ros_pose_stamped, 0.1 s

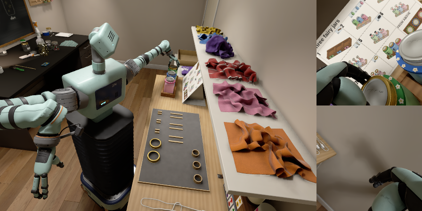R 358 -458 322, 0 0 -100, 50 -87 0, 81, tips 13 -10 103, 18 89 104, 3 90 105. L 31 819 153, 0 0 -100, -94 -34 0, 71, tips 13 3 105, 18 -81 106, 3 -80 106. Base. Camera 759 -533 852, -42 67 -61, 81 58 7
right_pose: {position: {x: 0.3581, y: -0.4585, z: 0.3219}, orientation: {x: 0.966, y: 0.259, z: 0.000, w: 0.000}}
right_gripper: {position: 0.0806}
right_thumb: {thumb_x: 0.0126, thumb_y: -0.0103, thumb_z: 0.1033}
right_index: {index_x: 0.0178, index_y: 0.0890, index_z: 0.1043}
right_middle: {middle_x: 0.0034, middle_y: 0.0896, middle_z: 0.1053}
left_pose: {position: {x: 0.0307, y: 0.8190, z: 0.1532}, orientation: {x: -0.819, y: 0.573, z: -0.002, w: 0.000}}
left_gripper: {position: 0.0705}
left_thumb: {thumb_x: 0.0125, thumb_y: 0.0026, thumb_z: 0.1051}
left_index: {index_x: 0.0178, index_y: -0.0809, index_z: 0.1063}
left_middle: {middle_x: 0.0029, middle_y: -0.0802, middle_z: 0.1055}
base: {forward: 0.0000, left: 0.0000, turn_left: 0.000}

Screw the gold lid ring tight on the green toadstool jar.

right_pose: {position: {x: 0.3579, y: -0.4589, z: 0.3217}, orientation: {x: 0.966, y: 0.259, z: 0.000, w: 0.000}}
left_pose: {position: {x: 0.0302, y: 0.8191, z: 0.1534}, orientation: {x: -0.886, y: 0.464, z: 0.002, w: -0.002}}
left_gripper: {position: 0.0744}
left_thumb: {thumb_x: 0.0130, thumb_y: 0.0046, thumb_z: 0.1051}
left_index: {index_x: 0.0178, index_y: -0.0836, index_z: 0.1063}
left_middle: {middle_x: 0.0029, middle_y: -0.0837, middle_z: 0.1055}
base: {forward: 0.0001, left: 0.0000, turn_left: 0.000}
